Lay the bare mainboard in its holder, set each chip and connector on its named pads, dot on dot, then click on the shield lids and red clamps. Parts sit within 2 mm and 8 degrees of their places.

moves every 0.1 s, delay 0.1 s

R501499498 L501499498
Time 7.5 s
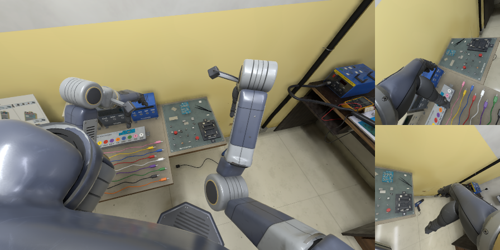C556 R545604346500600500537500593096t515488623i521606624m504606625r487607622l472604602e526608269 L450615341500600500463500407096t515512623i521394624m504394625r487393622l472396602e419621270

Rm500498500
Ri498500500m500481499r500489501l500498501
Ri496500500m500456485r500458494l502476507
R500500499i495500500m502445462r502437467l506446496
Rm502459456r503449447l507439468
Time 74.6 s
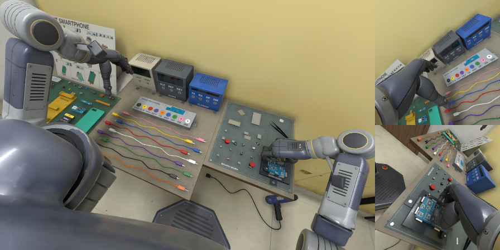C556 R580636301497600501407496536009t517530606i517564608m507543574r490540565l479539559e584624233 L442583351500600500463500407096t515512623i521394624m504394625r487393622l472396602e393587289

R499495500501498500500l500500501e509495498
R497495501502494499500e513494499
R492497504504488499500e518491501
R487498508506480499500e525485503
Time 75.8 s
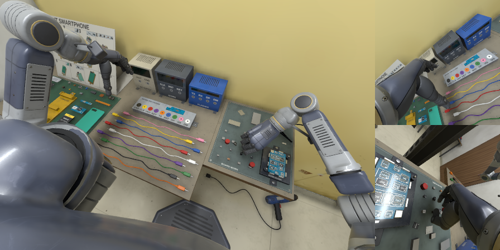C556 R556635317470593519437495422009t517530606i517564608m507543574r490540566l479539560e605597259 L442583351500600500463500407096t515512623i521394624m504394625r487393622l472396602e393587289

R486502511504477506500e492478531
R492502507503485504500e492487519
R496502503502492503500
hold
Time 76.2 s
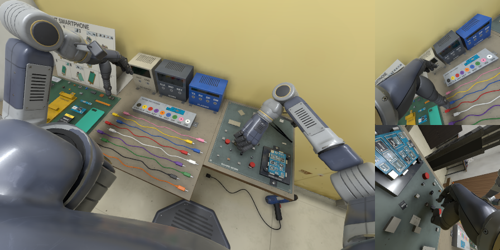C556 R551636321459590514459495409009t517530606i517564608m507543574r490540566l479539560e602591268 L442583350500600500463500407096t515512623i521394624m504394625r487393622l472396602e393587289

hold
hold
R501500499
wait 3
R497506499
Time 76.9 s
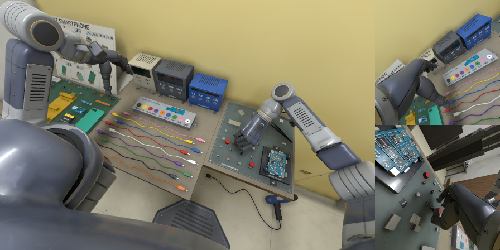C556 R552636321459590514459495409009t517530606i517564608m507543574r490540566l479539560e602591268 L442583350500600500463500407096t515512623i521394624m504394625r487393622l472396602e393587289

R494511500
R494512500
R496509500
R498506500500500499500
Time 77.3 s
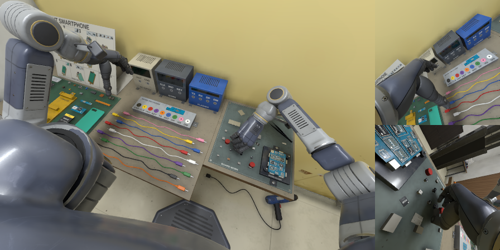C556 R549641321459590514459495409009t517530606i517564608m507543574r490540566l479539560e600593269 L442583350500600500463500407096t515512623i521394624m504394625r487393622l472396602e393587289

R499503500
R499501499
hold
hold
hold
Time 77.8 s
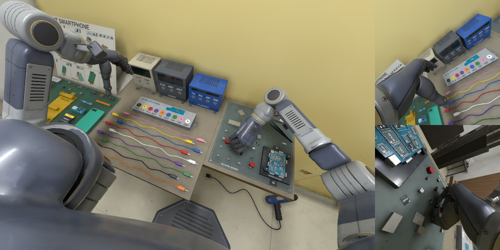C556 R549642322459590514459495409009t517530606i517564608m507543574r490540566l479539560e599593269 L442583350500600500463500407096t515512623i521394624m504394625r487393622l472396602e393587289

Rt500505500i501495500
hold
Ri501495500
R501500499i500495500
Rt500497500i500499499
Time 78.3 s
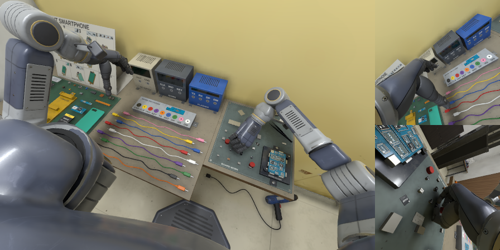C556 R549642322459590513459495409003t517534606i518560608m507543574r490540566l479539560e599593269 L442583350500600500463500407096t515512623i521394624m504394625r487393622l472396602e393587289

Rt500500499i500497498m500500499r500500498l500500498
R501499499m500500497r500500497
R501497499t501502499i501497499l501500497
R501495496498500494500t501502499m500500497r500500497
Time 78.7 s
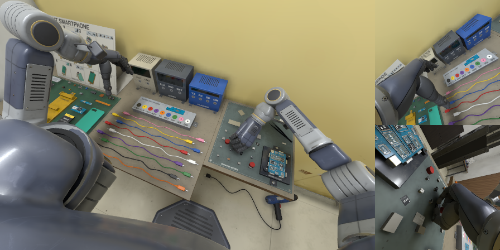C556 R549642322459590514459495409003t517533606i518558607m507543571r490540563l479539557e599593269 L442583350500600500463500407096t515512623i521394624m504394625r487393622l472396602e393587289

R500494492493500484500t500502499m500500497r500500497l501500498
R499497490490499476500i500497499m500500497l500500498e493476523
R498501490489499473500m500500497r500501498e489472526
R500503492491500479500t500502499m500501498l500501498e487483520
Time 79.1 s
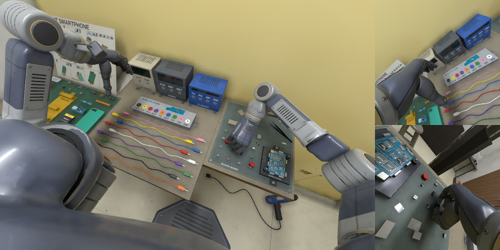C556 R550641318490600501459497409003t518533606i518558608m507543568r490540561l479539555e597584277 L442583350500600500463500407096t515512623i521394624m504394625r487393622l472396602e393587289

R500503495e492495509
R501502498499500498500r499501499
hold
hold
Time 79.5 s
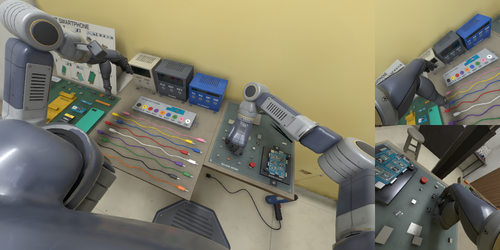C556 R550642317499600497458496409003t518533607i518558608m507544567r490541559l479540554e594583279 L442583350500600500463500407096t515512623i521394624m504394625r487393622l472396602e393587289

hold
hold
Rt500501500i500499500
Rt500499500i500501500
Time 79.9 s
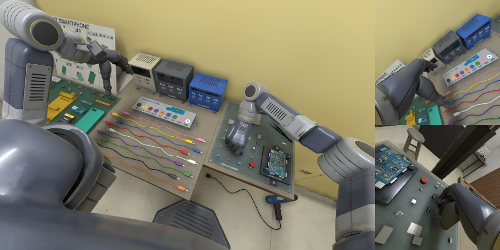C556 R550642317499600497458496409003t518533607i518558608m507544567r490541559l479541554e594583279 L442583350500600500463500407096t515512623i521394624m504394625r487393622l472396602e393587289

Rt500497500i500502500
Rt500496500i499504500
Rt500495500i499507500m500500503r500500502l500500502
Rt500497500m500499505r500500503l500498503
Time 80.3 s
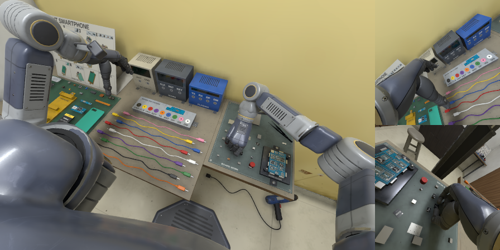C556 R550642317499600497458496409009t518529607i518562608m507544567r490541560l478541554e594583279 L442583350500600500463500407096t515512623i521394624m504394625r487393622l472396602e393587289

Rm500500505r500500503l501498503
Rm500500504r500500503l501499504
Rl501500502
Rm499500502r500500502
Rr500500502l500500501
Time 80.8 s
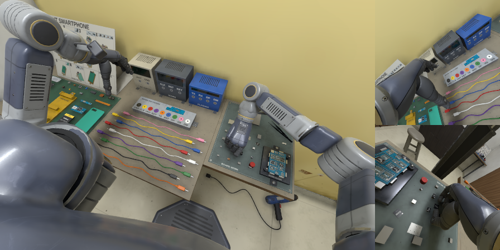C556 R550642317499600497458496409012t518528607i517566608m506544574r490541565l479539559e594583279 L442583350500600500463500407096t515512623i521394624m504394625r487393622l472396602e393587289

hold
Rr500499501
R500501499500499500500
R500502499500498500500
R500502499501498500500
hold
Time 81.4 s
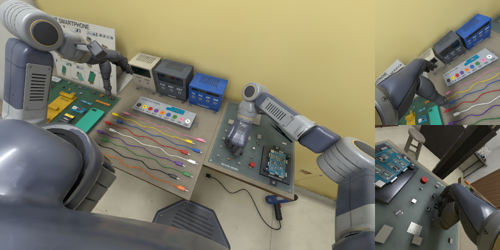C556 R550643317499600497460496408012t518528606i517566608m506544574r490540566l479539559e594583280 L442583350500600500463500407096t515512623i521394624m504394625r487393622l472396602e393587289

R501501499
Rt499500500
hold
R500501499
Rt500504500i501496500
hold
Ri500495500
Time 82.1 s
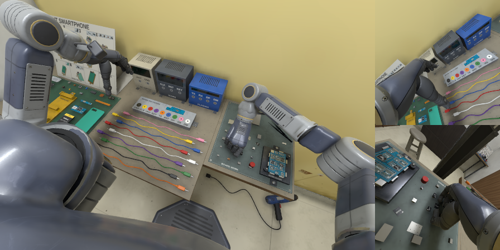C556 R550643317499600497461497408010t517530606i518564608m506544574r490540566l479539559e594583280 L442583350500600500463500407096t515512623i521394624m504394625r487393622l472396602e393587289

Rt500503500i500495500
hold
Rt500502501i500495501
Rt500502501
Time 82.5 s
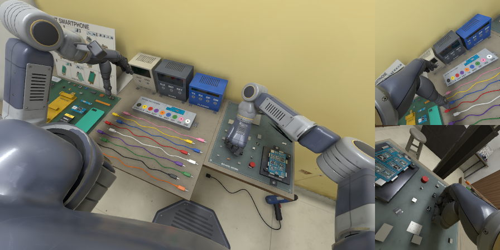C556 R550643317499600497461497408004t517533606i518560607m506544574r490540566l479539559e594583280 L442583350500600500463500407096t515512623i521394624m504394625r487393622l472396602e393587289

Rt500500499i500499499
Rt501502498i501497498m500500497r500500497l501501498
hold
R501500499t500504499i500496499m500500497r500500497l501500497
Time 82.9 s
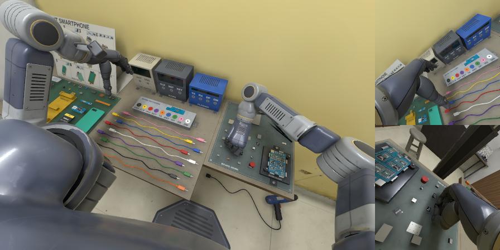C556 R550643317499600497461497408004t518533606i519559607m506544572r490540564l479539558e594583280 L442583351500600500463500407096t515512623i521394624m504394625r487393622l472396602e393587289

R501497499t500503499m500500497r500500497l500500498
R502493499m500500497l500500498e502491503
R506486497i501496498m500500497r500500497l500500498e508484501
R512481494m500500497l501501498e513481498
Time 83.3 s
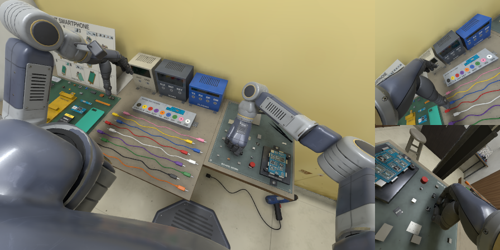C556 R551641317499600497461497408003t518533606i518559608m506544568r490540561l479539555e596579280 L442583350500600500463500407096t515512623i521394624m504394625r487393622l472396602e393587289

R524483490e520478492
R534489486499501500500m500501498r500501498l500501498e525477485
R541495484e525483481
R543498483500501501500e524487479
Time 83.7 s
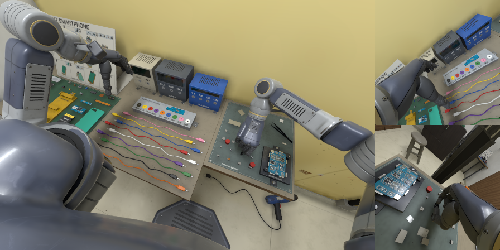C556 R562635312499600497460497408004t518533606i519559608m506544566r490541559l479541553e606571274 L442583350500600500463500407096t515512623i521394624m504394625r487393622l472396602e393587289

R541499483500501500500m500500499r500501499l500501499e522485478
R537500485500501500500e517490481
R527501489e511495486
R517502493
